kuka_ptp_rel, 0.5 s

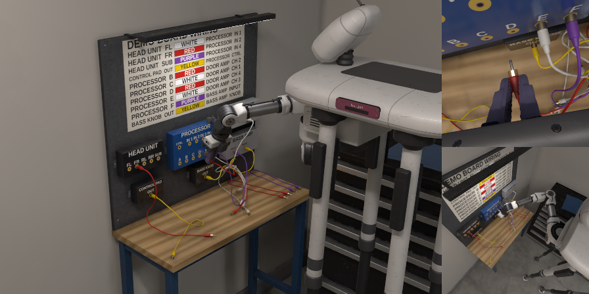R joints 60 98 -91 122 74 -73 66, 742 12 207, 41 1 -91, 0 -100 -1, 11. Torso joints 670. Camera -781 1483 1117, 65 -66 -38, -71 -71 0

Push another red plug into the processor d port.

PTP_REL {A1 -0.38, A2 -0.51, A3 -0.06, A4 -2.80, A5 0.29, A6 0.39, A7 -2.50}
GRIP(0.0)
